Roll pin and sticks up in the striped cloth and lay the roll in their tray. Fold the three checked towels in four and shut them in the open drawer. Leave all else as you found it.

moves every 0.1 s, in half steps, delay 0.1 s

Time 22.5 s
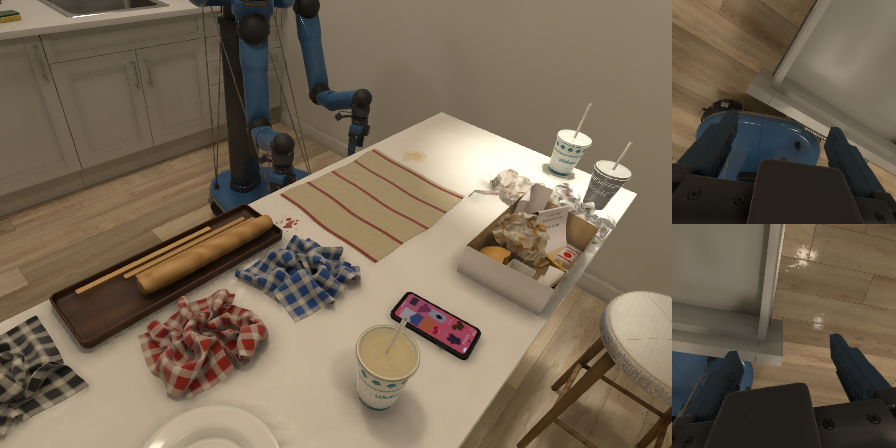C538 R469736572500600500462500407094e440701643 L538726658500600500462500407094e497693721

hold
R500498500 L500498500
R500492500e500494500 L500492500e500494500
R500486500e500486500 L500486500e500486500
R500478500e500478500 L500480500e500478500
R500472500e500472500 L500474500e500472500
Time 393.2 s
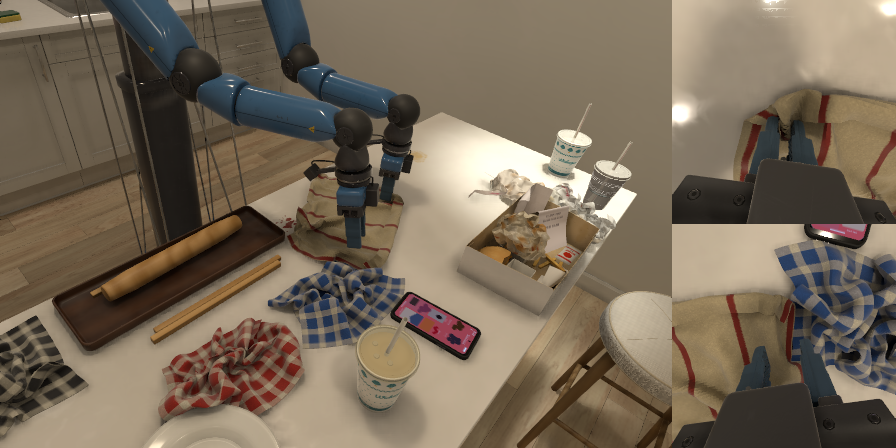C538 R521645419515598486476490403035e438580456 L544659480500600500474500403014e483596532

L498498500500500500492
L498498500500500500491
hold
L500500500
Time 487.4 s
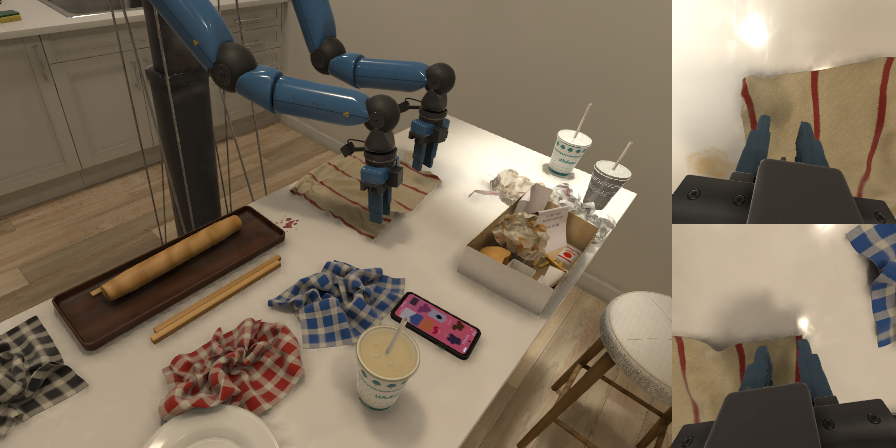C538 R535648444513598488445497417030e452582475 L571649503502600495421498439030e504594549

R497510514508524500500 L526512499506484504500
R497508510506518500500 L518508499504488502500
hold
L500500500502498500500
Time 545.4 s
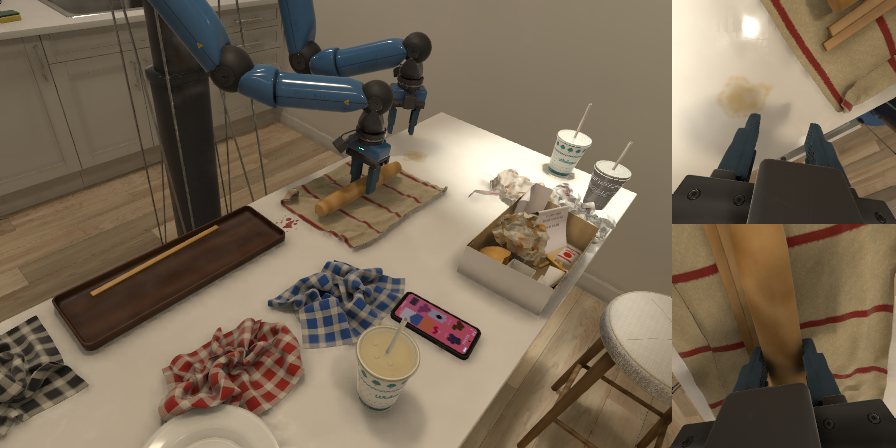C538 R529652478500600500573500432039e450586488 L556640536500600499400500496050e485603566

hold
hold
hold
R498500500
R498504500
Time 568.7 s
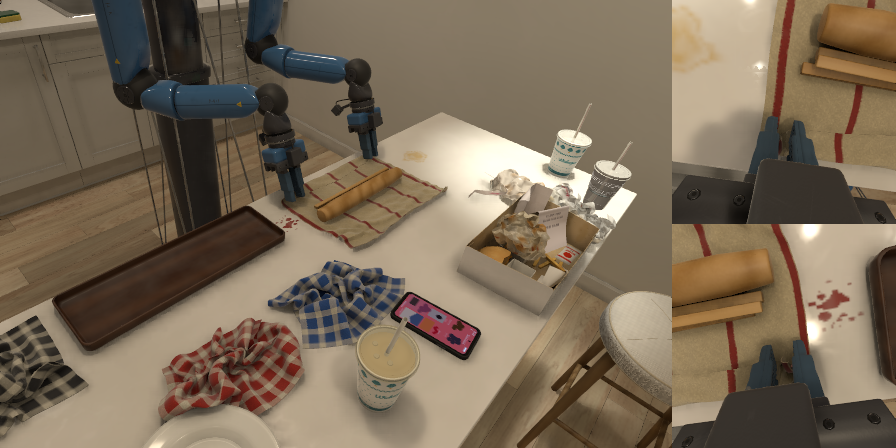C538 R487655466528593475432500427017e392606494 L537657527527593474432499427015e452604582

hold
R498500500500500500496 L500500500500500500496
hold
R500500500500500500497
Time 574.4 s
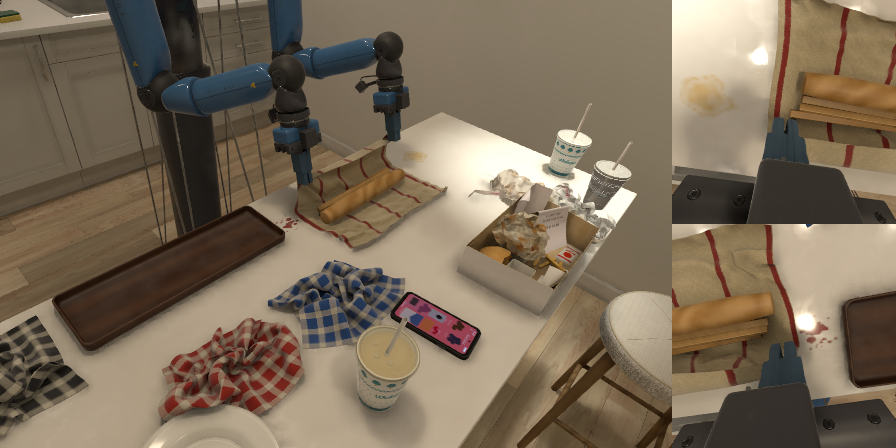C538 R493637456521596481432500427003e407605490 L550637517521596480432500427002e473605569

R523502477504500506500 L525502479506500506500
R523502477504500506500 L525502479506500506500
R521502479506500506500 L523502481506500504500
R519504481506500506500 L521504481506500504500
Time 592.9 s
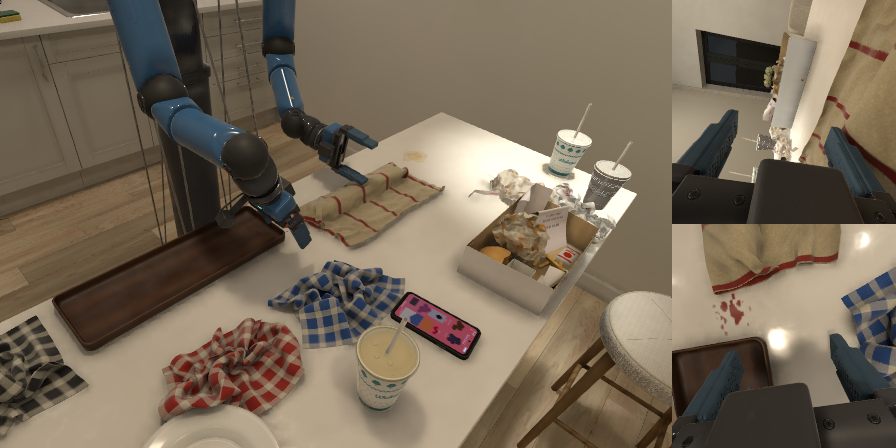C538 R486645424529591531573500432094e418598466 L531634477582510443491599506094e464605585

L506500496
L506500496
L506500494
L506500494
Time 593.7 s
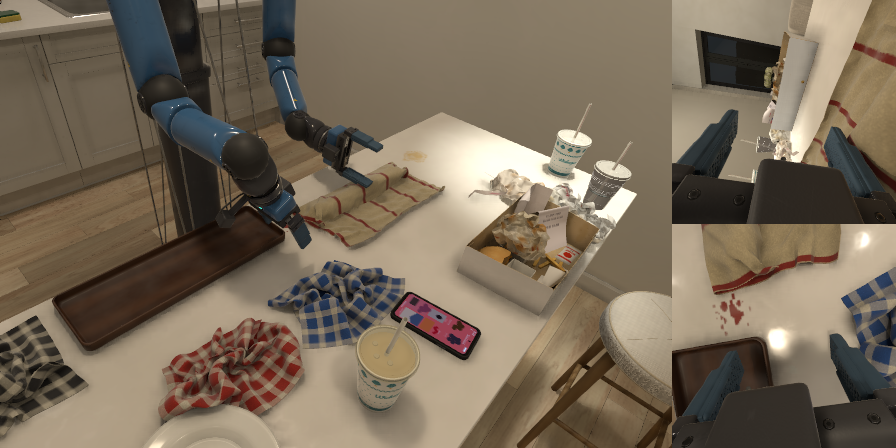C538 R486646424529591531573500432094e418598466 L534634475582510443491599506094e464605582

L506500494
L504500494
L504500496
L506500496
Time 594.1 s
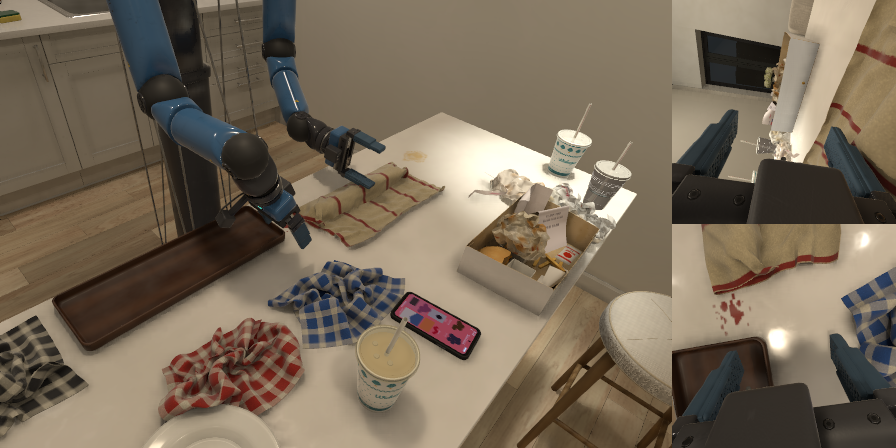C538 R486646424529591531573500432094e418598466 L535634474582511443491599506094e465605580

L506500494
L506498494
L506498496
L506500496
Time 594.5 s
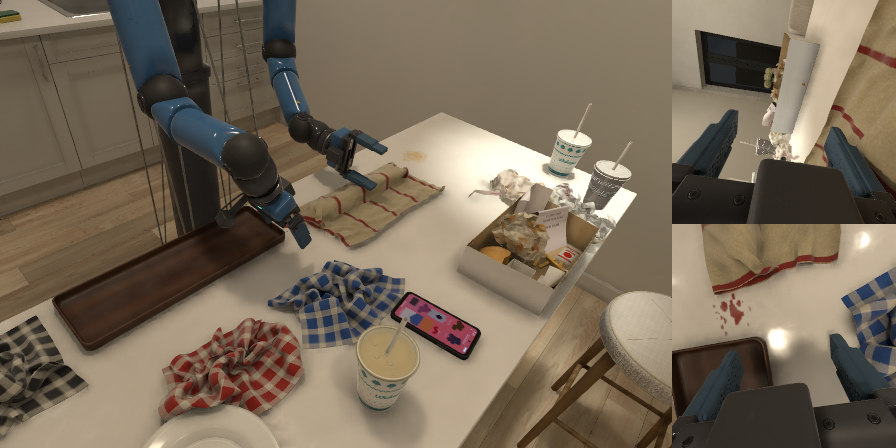C538 R486645424529591531573500432094e418598466 L536634472582510443491599506094e465605579

L506502496
L506500496
L506500496
L506500494
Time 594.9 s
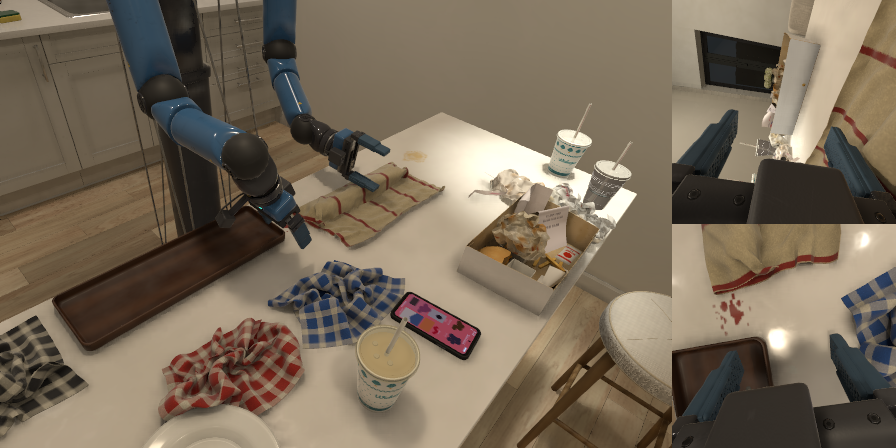C538 R486646424529591531573500432094e418598466 L538634471582510443491599506094e466606577

L506500494
L506498496
L506500496
L504500494
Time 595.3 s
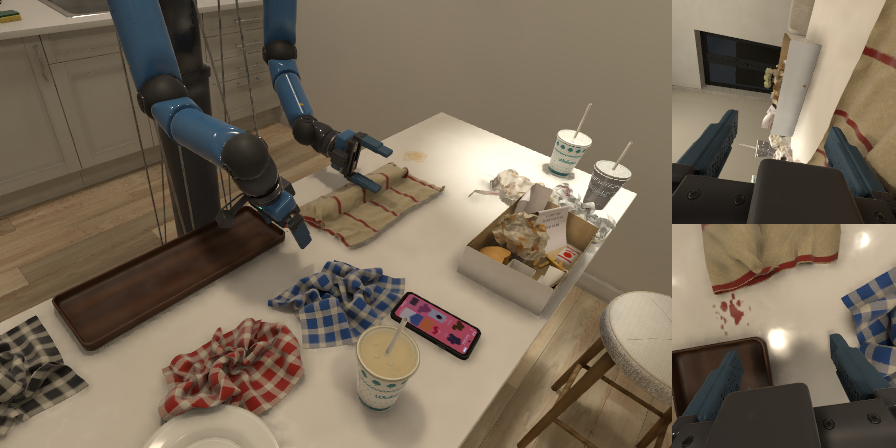C538 R486646424529591531573500432094e418598466 L539634470582510443491599506094e466606576

L504500494
L506500496
L506500496
L506500496
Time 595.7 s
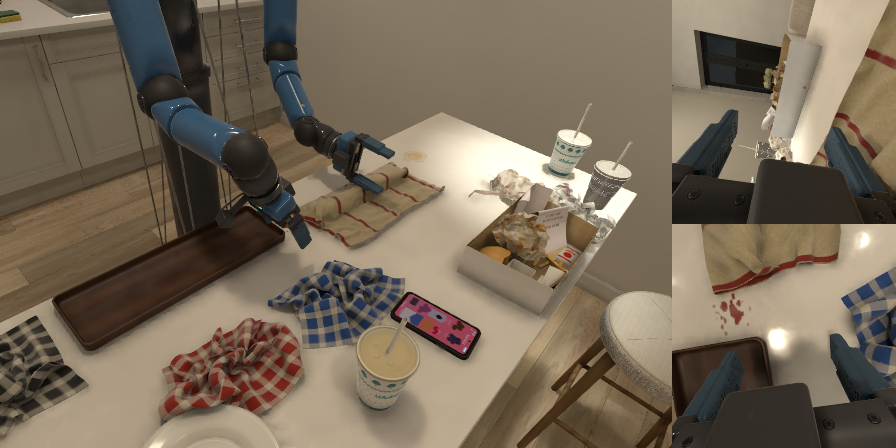C538 R486646424529591531573500432094e418598466 L540635469582511443491599506094e467606574

L506500496
L506498494
L506500494
L506502496
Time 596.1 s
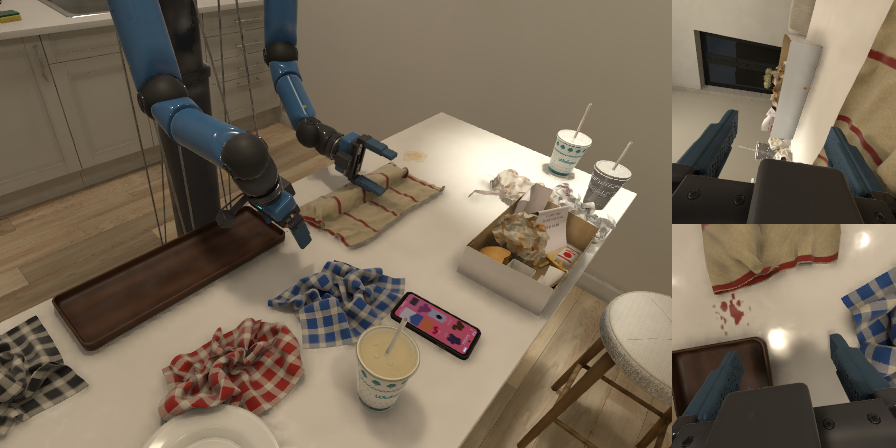C538 R486645424529591531573500432094e418598466 L542634467582510443491599506094e467606573

L506500496
L506498494
L506500494
L506500496
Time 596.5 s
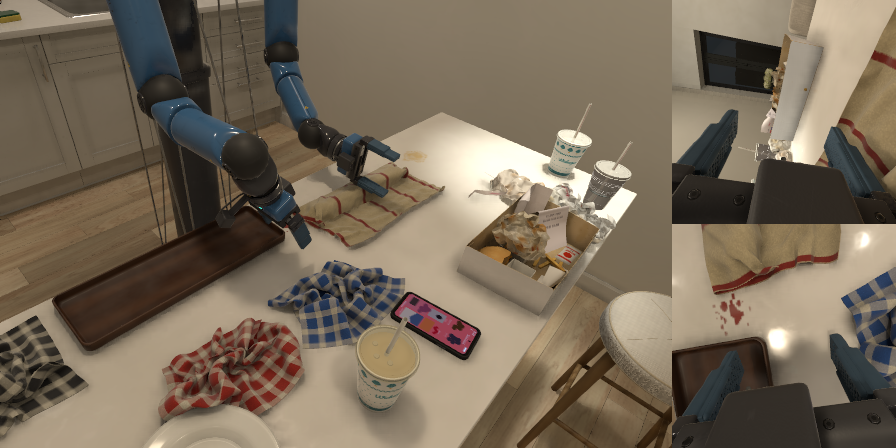C538 R486646424529591531573500432094e418598466 L543635466582511443491599506094e468606571

L506500496
L504500496
hold
hold
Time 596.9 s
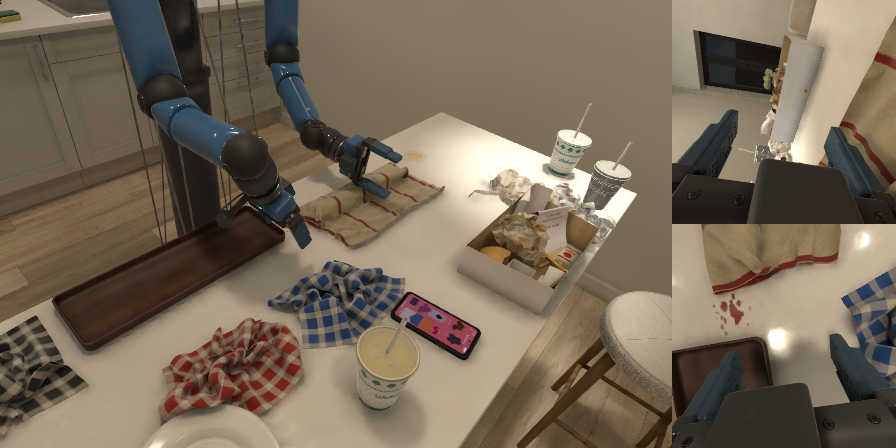C538 R486646424529591531573500432094e418598466 L544635465582511443491599506094e468606570

hold
L490496509
L481492519
L469492528
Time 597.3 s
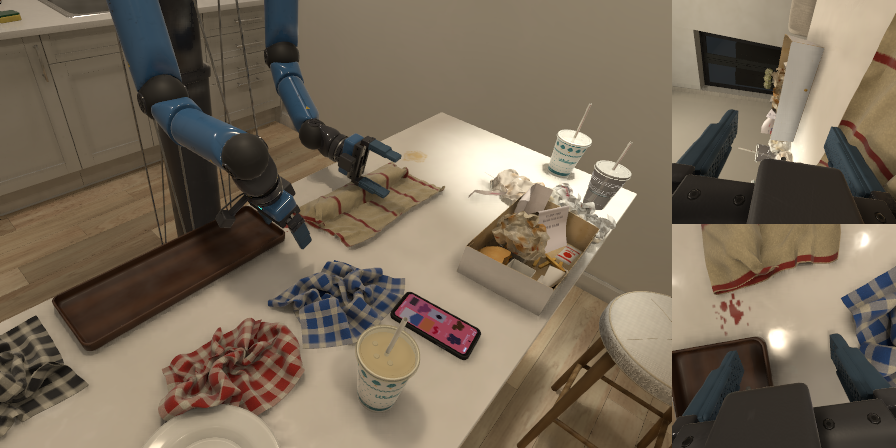C538 R486646424529591531573500432094e418598466 L542634467582511443491599506094e467606573

L462494534
L460496538
L460498538
L468502530
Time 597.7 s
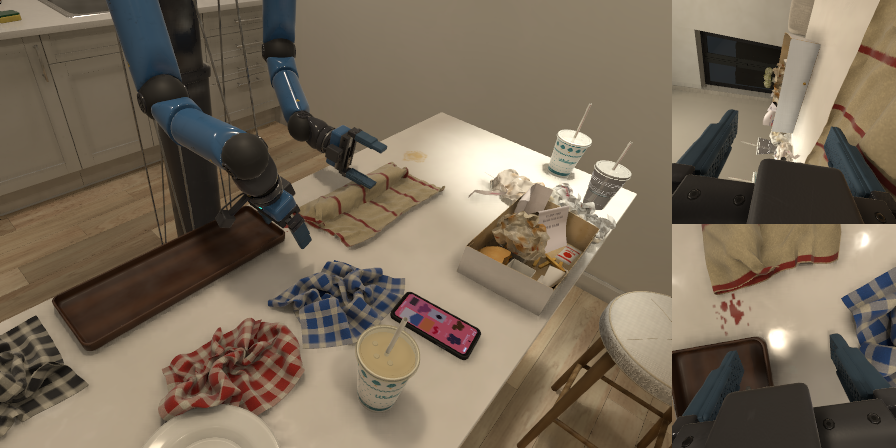C538 R486645424529591531573500432094e418598466 L533633475582511443491599506094e464605583

L477502521
L489502511
hold
hold
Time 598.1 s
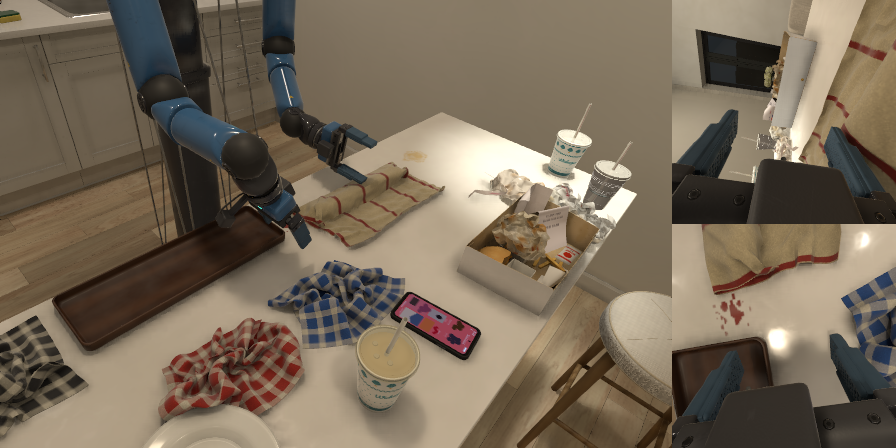C538 R486645424529591531573500432094e418598466 L530634478582511443491599506094e464605586

L500500500
L500502500
L500504500
L500504500
L500504500
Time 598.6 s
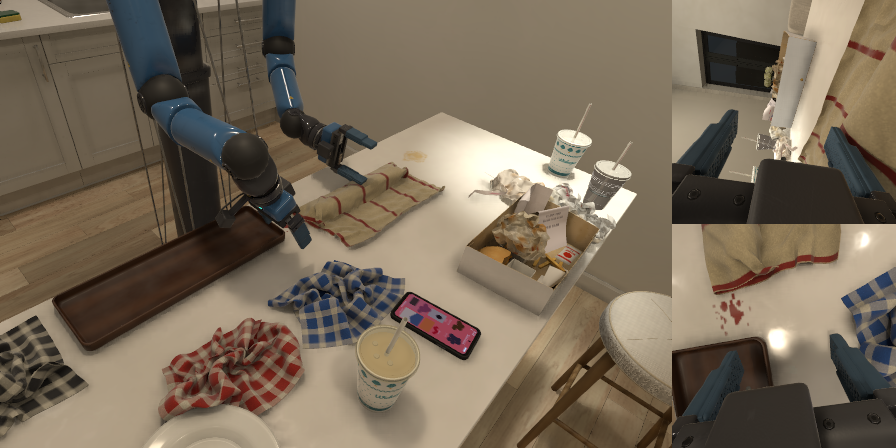C538 R486645424529591531573500432094e418598466 L530634478582510443491599506094e464605585

L500504500
L500504500
L500504500
L500506500
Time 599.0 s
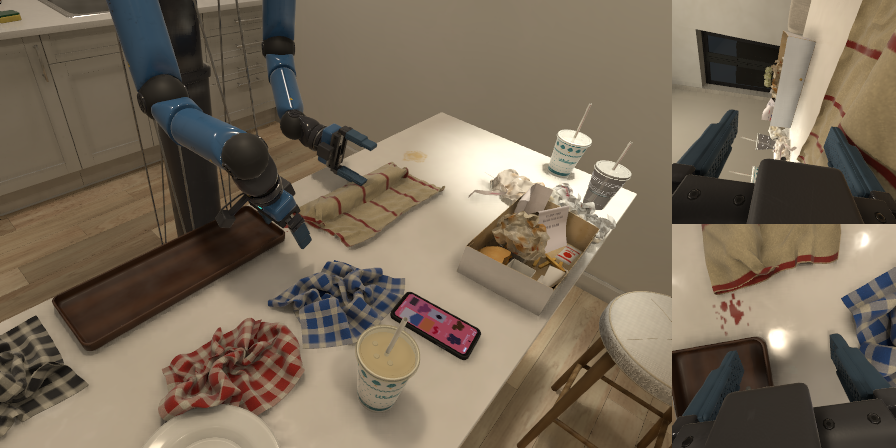C538 R486645424529591531573500432094e418598466 L530635478582510443491599506093e464605585

L500500500
hold
hold
hold
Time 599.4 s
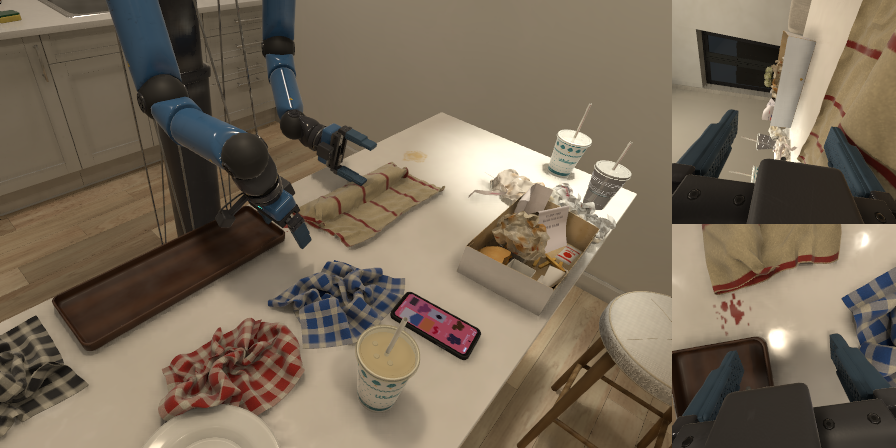C538 R486646424529591531573500432094e418598466 L530635478582510443491599506094e464605585

hold
hold
hold
hold
L500502500
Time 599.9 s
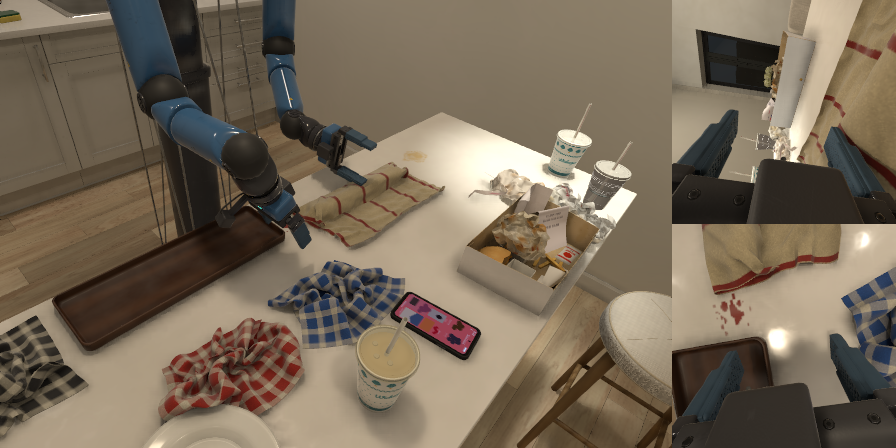C538 R486645424529591531573500432094e418598466 L530635478582510443491599506093e464605585

L500504500
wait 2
L504504498
L506504496
L506504494
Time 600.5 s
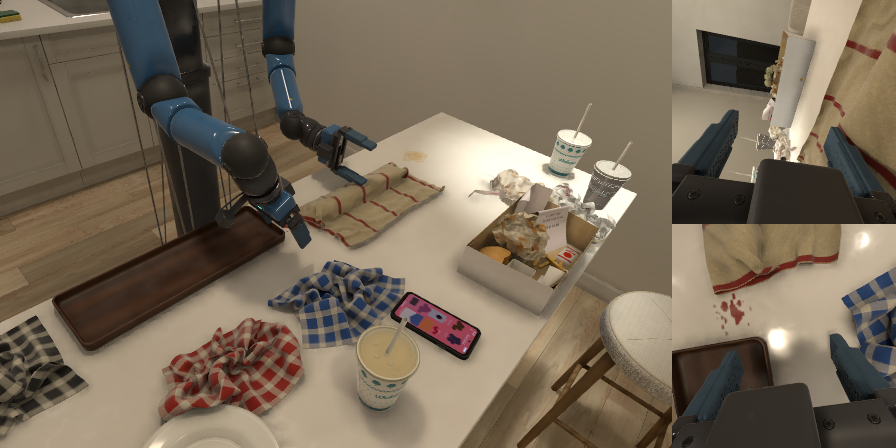C538 R486645424529591531573500432094e418598466 L530635478582510443492599505093e464605585

L506504494
L508504496
L506504496
L506504496
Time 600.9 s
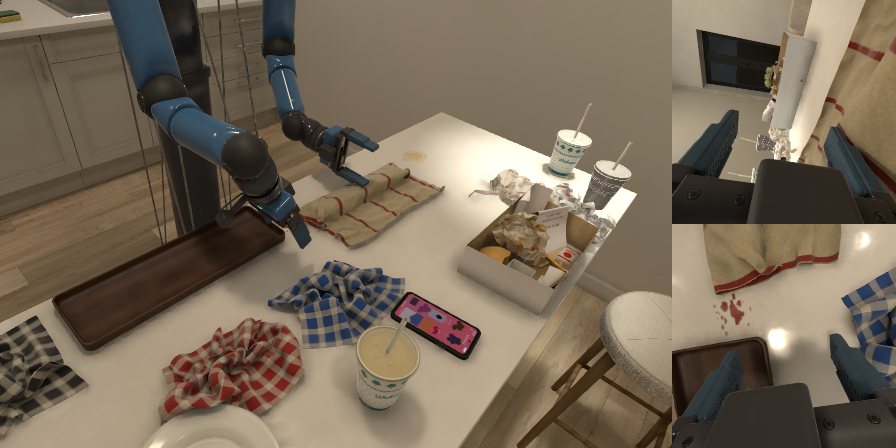C538 R486645424529591531573500432094e418598466 L532635477582510443492599505093e464605583

L506504496
L506504496
L506506496
L508504496
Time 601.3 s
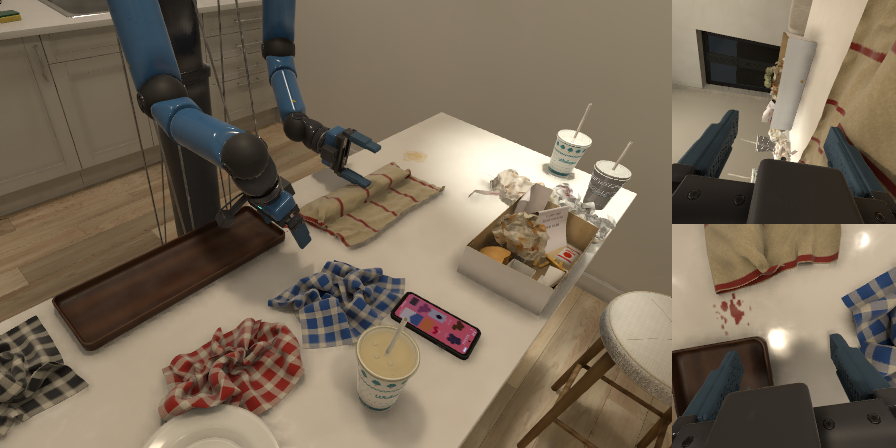C538 R486645424529591531573500432094e418598466 L533635475582510443491599505093e464605582

L508504496
L508504496
L508504496
L508506496
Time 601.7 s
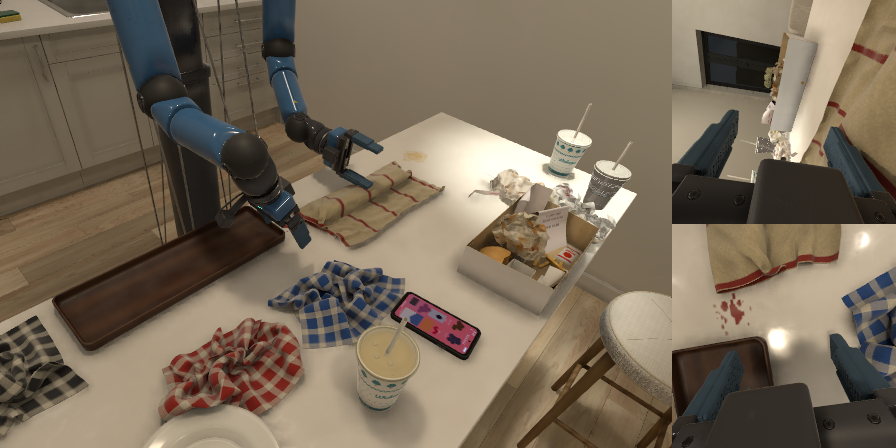C538 R486645424529591531573500432094e418598466 L534635474582510443491599505093e465605581

L506504496
L506504498
L508506496
L508506496
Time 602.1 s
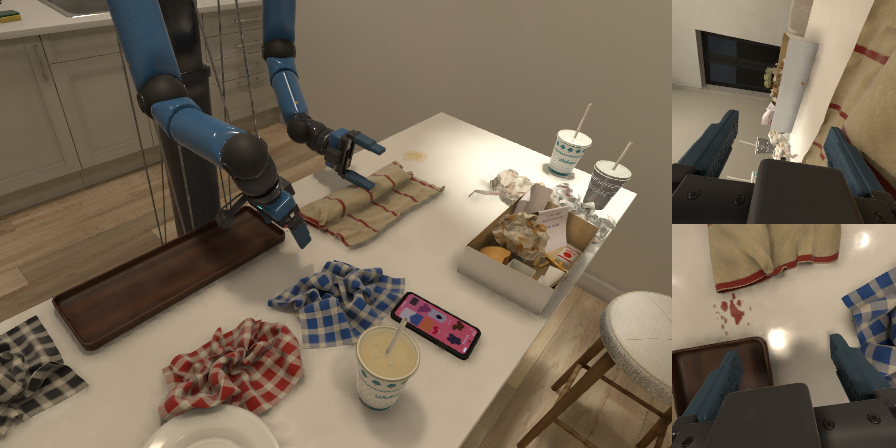C538 R486645424529591531573500432094e418598466 L535635473582510443491599505093e465605579

L506506496
L506506496
L508506496
L508506496
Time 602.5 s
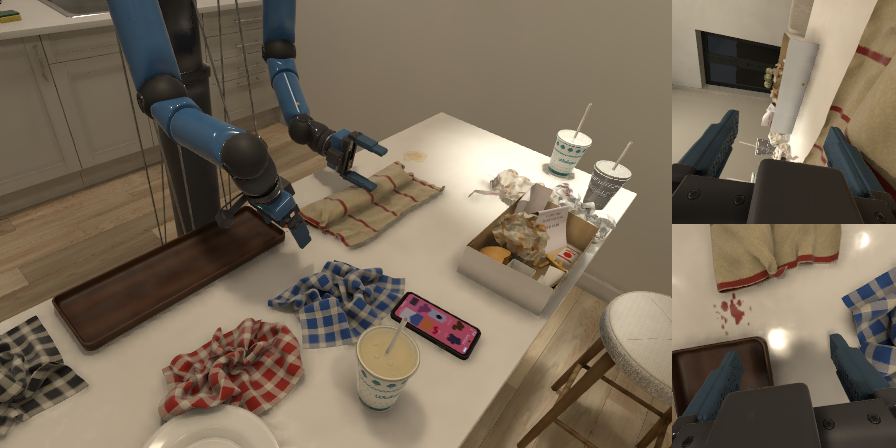C538 R486645424529591531573500432094e418598466 L536635472582510443491599505093e465605578

L508504498
L508506498
L508506496
L508506496
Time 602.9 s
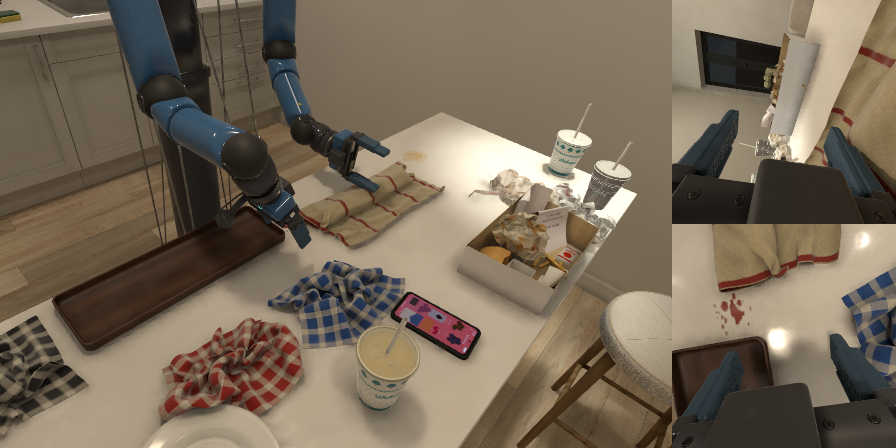C538 R486645424529591531573500432094e418598466 L538635471582510443491599505093e466606577

L508506496500500500500
L508504496
L508506498
L508506498
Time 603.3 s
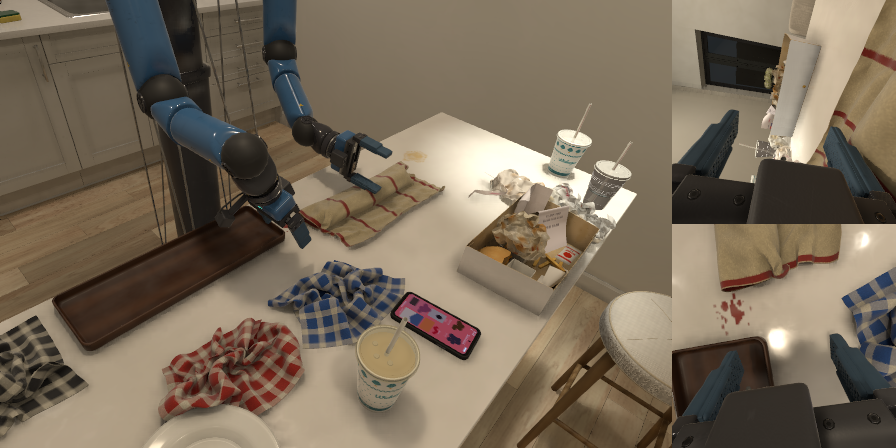C538 R486645424529591531573500432094e418598466 L539635470582510443491599505093e466606575

L508504498
L508504498
L506506498
hold
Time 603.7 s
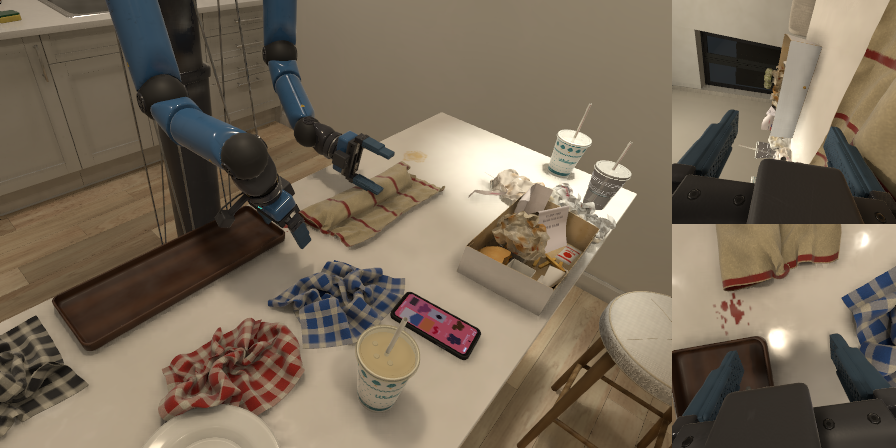C538 R486645424529591531573500432094e418598466 L540635469582510443491599505093e467606574

hold
hold
L504504500
L506504498
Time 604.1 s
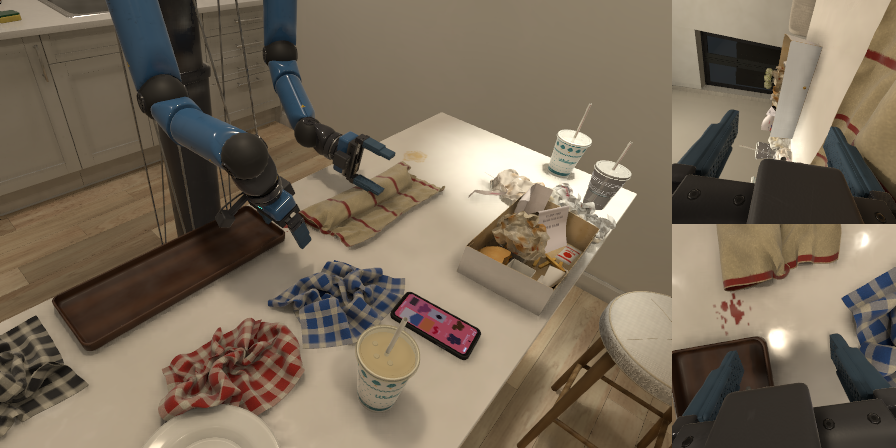C538 R486645424529591531573500432094e418598466 L540635469582510443491599505093e467606574

L508504498
L508504496
L508504496
L508504496
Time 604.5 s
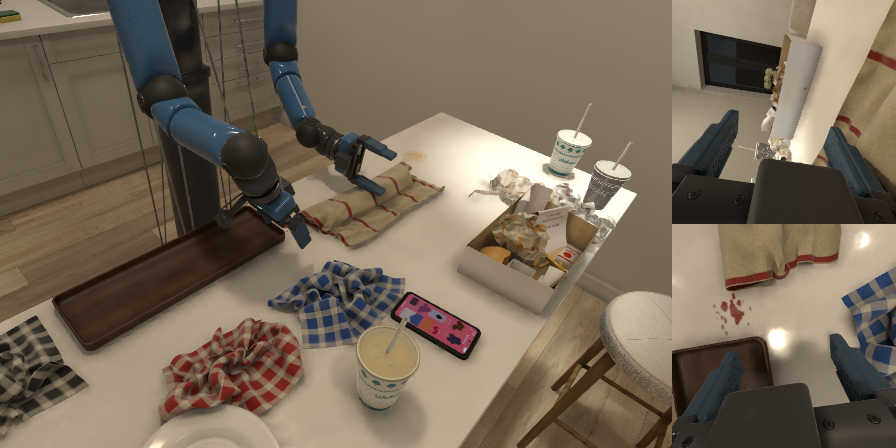C538 R486645424529591531573500432094e418598466 L541635468582510443491599505093e467606573

L508504498
L508502498
L506502496
L506504496
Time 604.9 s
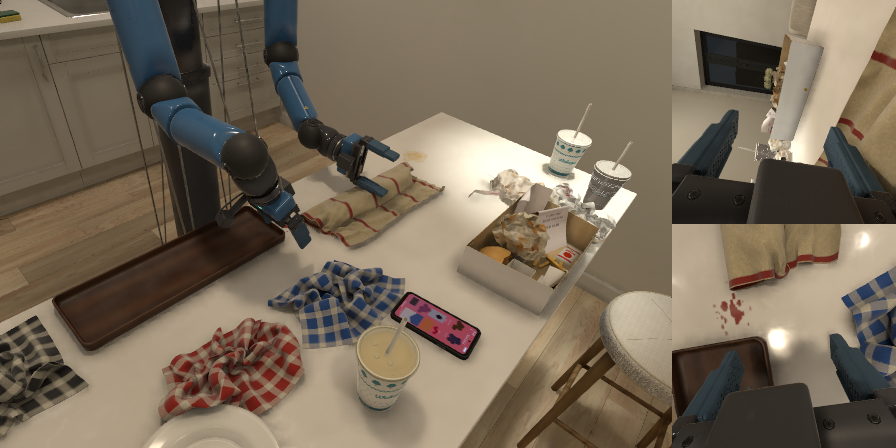C538 R486645424529591531573500432094e418598466 L543635467582510443491599505093e468606571

L508504496
L506502496
L506502496
L508504496
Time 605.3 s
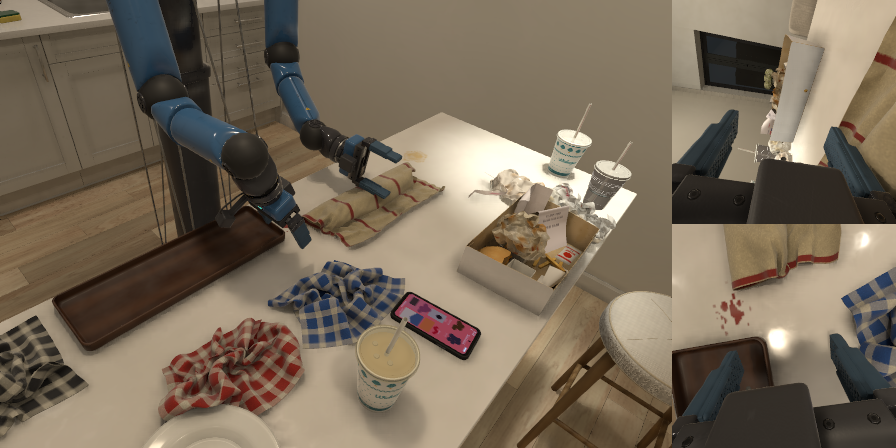C538 R486645424529591531573500432094e418598466 L544635465582510443491599505093e468606570

L508504496
L506502496
L506502496
L508504496
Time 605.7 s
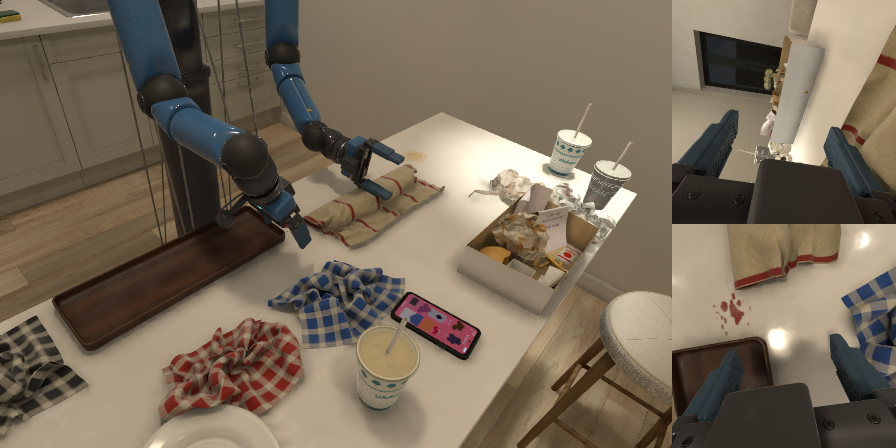C538 R486645424529591531573500432094e418598466 L545635464582510443491599506093e469605568

L508504496
L506502496
L506502496
L506504496
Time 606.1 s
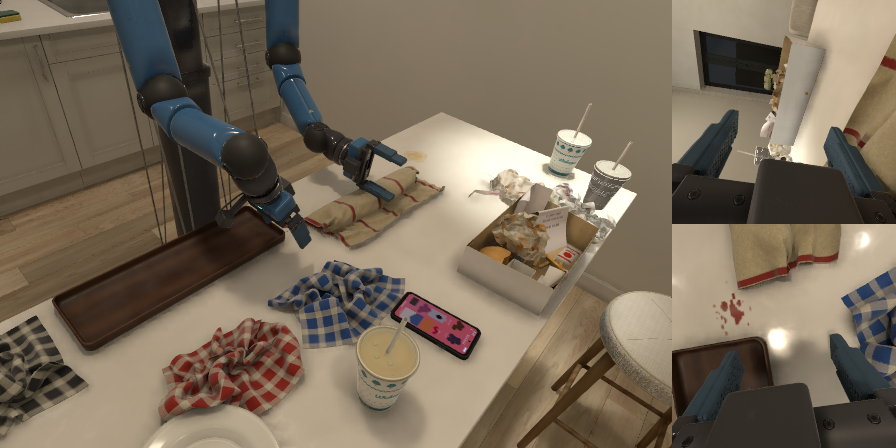C538 R486645424529591531573500432094e418598466 L547635463582510443491599505093e470605567

L506504496
L506502496
L506502496
L508504496
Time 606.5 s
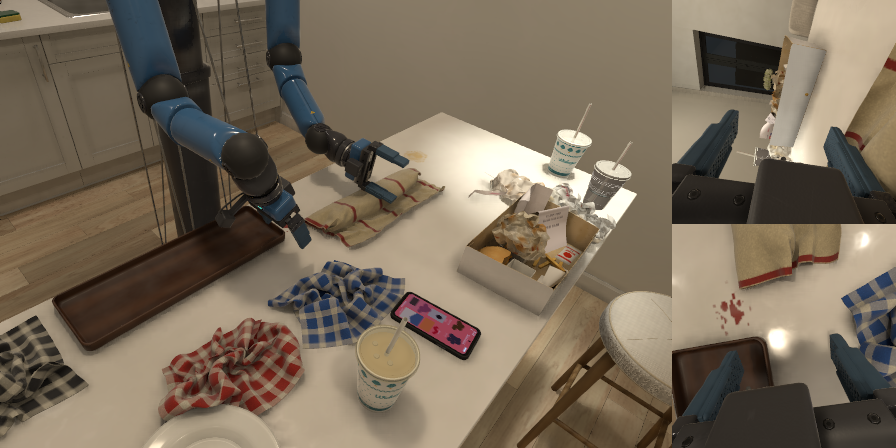C538 R486645424529591531573500432094e418598466 L548635462582510443491599505093e470605565

L508504496
L506502496
L506502498
L508504498
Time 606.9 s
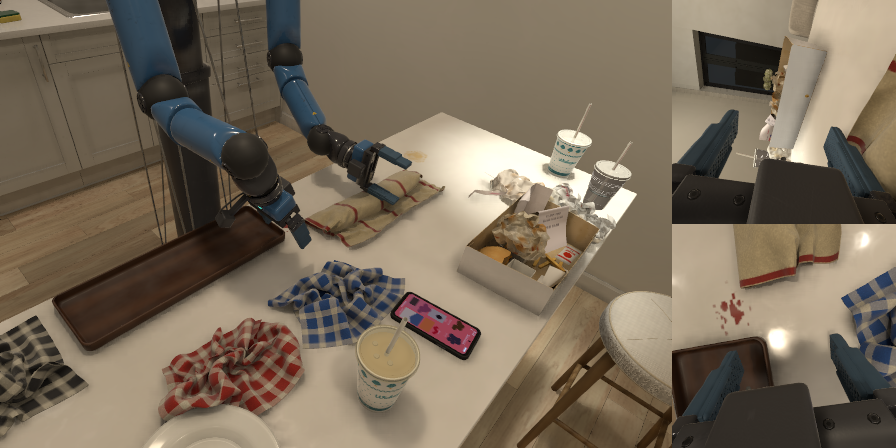C538 R486645424529591531573500432094e418598466 L549635461582510443491599505093e471605564

L508502496
L508502496
hold
hold
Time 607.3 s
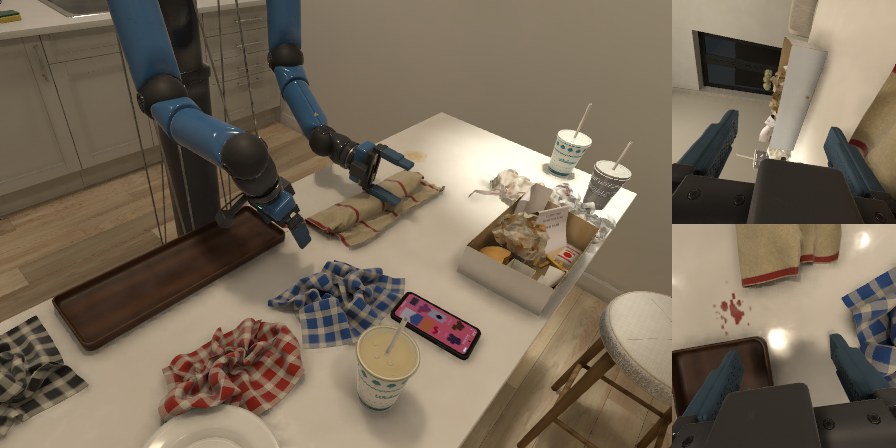C538 R486645424529591531573500432094e418598466 L550635459582510443491599505093e472605562

hold
hold
L498494502
L496488504
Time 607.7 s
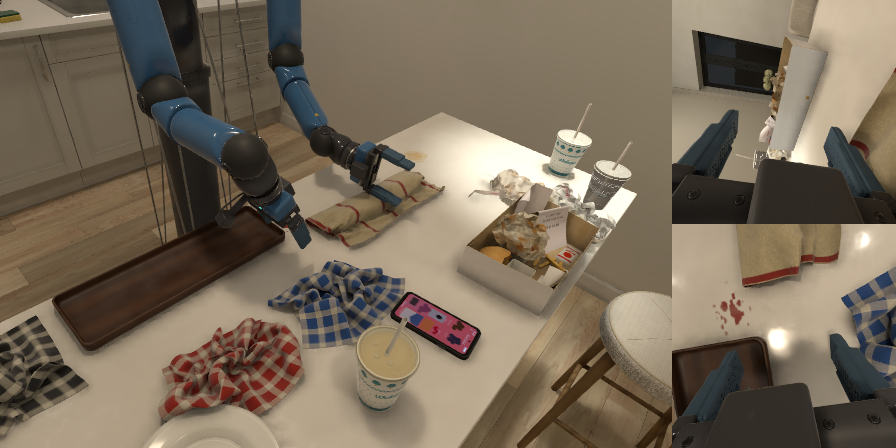C538 R486645424529591531573500432094e418598466 L550635459582511443491599506094e472605563

L494486508
L491488511
L483492515
L477496521
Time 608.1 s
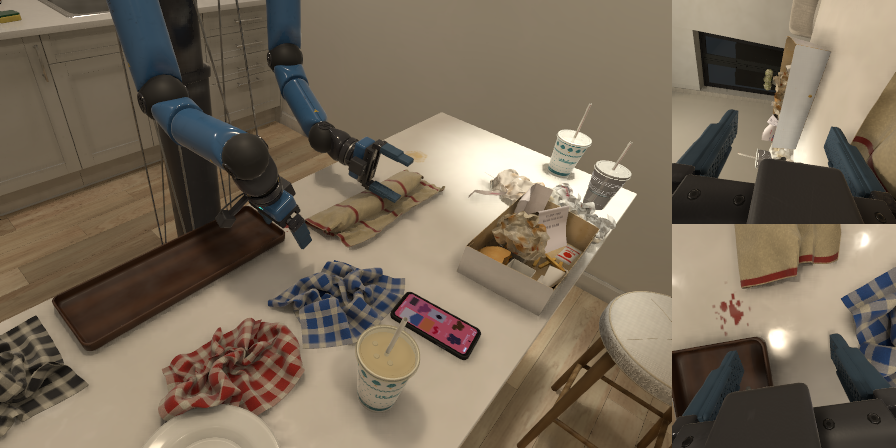C538 R486646424529591531573500432094e418598466 L549633461582510443491599506094e470605565

L475498523
L475500521
L479500517
L485500515
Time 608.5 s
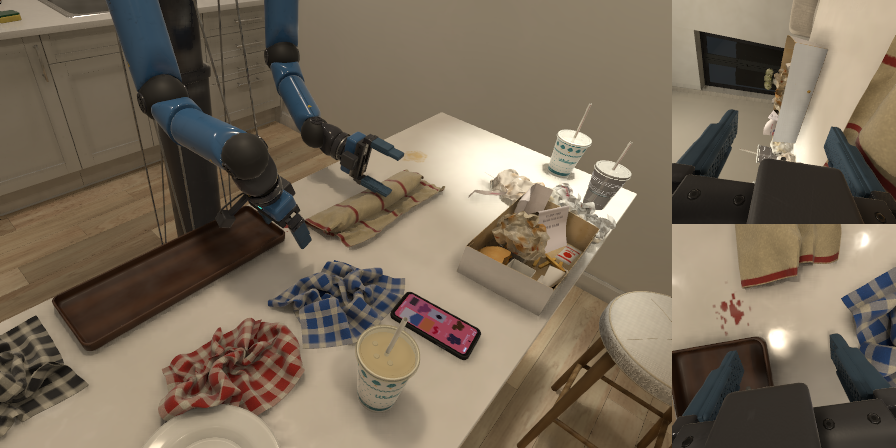C538 R486645424529591531573500432094e418598466 L544633466582510443491599506094e468606571

L489504511
L490508509
L494508504
L498506502
